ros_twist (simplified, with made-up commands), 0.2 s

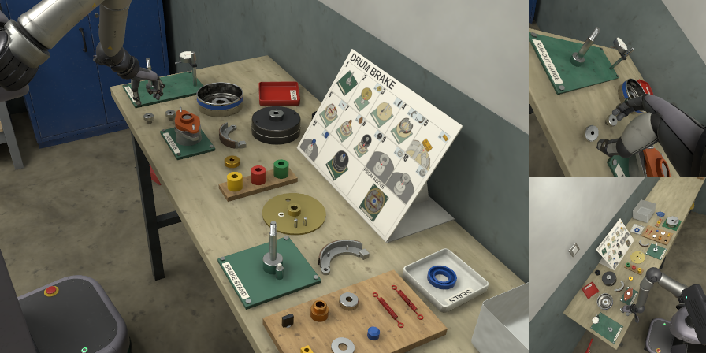R 441 3 80, 1 1 -100, 99 11 1, 45, tips 13 11 104, 20 67 105, 6 68 106, -8 34 55. Base. Camera -157 -1414 898, 47 66 -59, 82 -58 0

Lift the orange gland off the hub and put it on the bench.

twist: {linear: {x: 0.013, y: -0.102, z: 0.116}, angular: {x: 0.01, y: -0.01, z: -1.89}}
gripper: {position: 0.045}
thumb: {thumb_x: 0.000, thumb_y: 0.000, thumb_z: 0.000}
index: {index_x: 0.000, index_y: 0.000, index_z: 0.000}
middle: {middle_x: 0.000, middle_y: 0.000, middle_z: 0.000}
ring: {ring_x: 0.000, ring_y: 0.000, ring_z: 0.000}
cmd_vel: {linear: {x: 0.000, y: 0.000}, angular: {z: 0.00}}
